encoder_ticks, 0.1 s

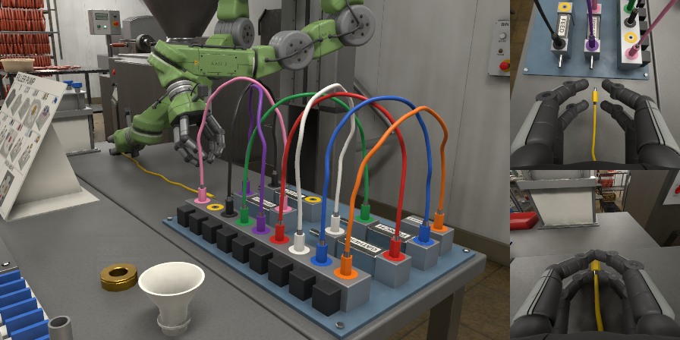R joints -19 -8 56 18 76 124 -12, 435 -305 29, -5 -93 -37, -100 6 0, 0, tips 18 -4 145, 18 5 145, -18 10 147, -18 -9 146. L joints -22 -28 86 35 96 135 -33, 438 197 102, -2 58 -81, 100 3 -1, 18, tips 18 17 147, 18 -17 147, -18 -17 146, -18 17 146. Torso joints 799. Base. Camera 954 1005 355, -60 -74 -29, -78 63 0
1834,1951,2688,2252,2917,3454,1915,0,18,-4,145,18,5,145,-18,10,147,-18,-9,146,1796,1731,3022,2451,3139,3585,1675,18,18,17,147,18,-17,147,-18,-17,146,-18,17,146,799,0,0,2048

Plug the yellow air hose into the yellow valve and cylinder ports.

1867,1840,2804,2339,3014,3412,1858,0,18,33,113,18,-44,95,-18,-43,94,-18,44,94,1788,1743,2999,2447,3134,3576,1694,18,18,17,147,18,-17,147,-18,-17,146,-18,17,146,799,0,0,2048
